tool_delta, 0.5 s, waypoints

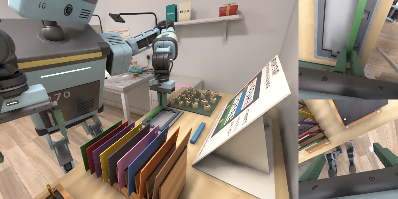R -278 205 259, -1 100 0, -74 0 -67, 110. L 42 313 625, -1 100 1, -81 -1 58, 11. Base. Camera 366, -3 41 91, 100 7 0

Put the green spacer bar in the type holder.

R500500500 L501502513502493500489
